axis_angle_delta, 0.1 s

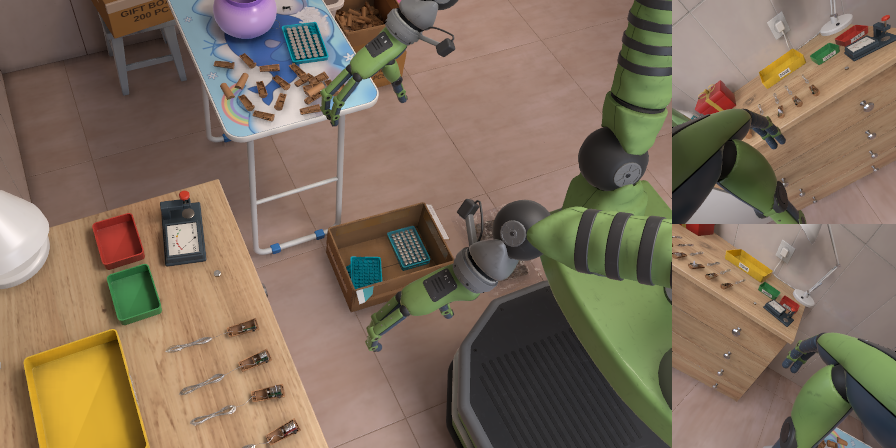R 458 -467 123, 0 0 -100, 100 0 0, 118, tips 15 -28 141, 23 110 144, 6 110 144. L 558 -63 89, 0 0 -100, -100 0 0, 111, tips 17 16 145, 23 -110 144, 6 -110 144. Camera 900 289 1042, -26 -49 -83, -92 39 6

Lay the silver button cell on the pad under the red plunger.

right position: 0.0 0.0 0.0; rotation: -0.54 -0.83 -0.10 0.1
left position: 0.0 0.0 0.0; rotation: -0.39 -0.89 -0.24 0.1; gripper: 10.6; thumb: 0.1 -0.7 0.0
